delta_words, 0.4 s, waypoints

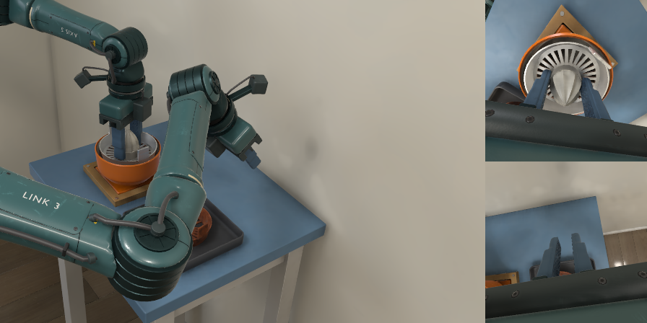R 64 601 861, 46 81 36, 64 -2 -76, 18. L -164 677 978, 0 100 -1, 42 0 91, 44. Base. Camera 755, 5 58 81, 100 -9 0

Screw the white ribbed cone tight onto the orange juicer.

L right 1 cw 2 close 12 B500500500
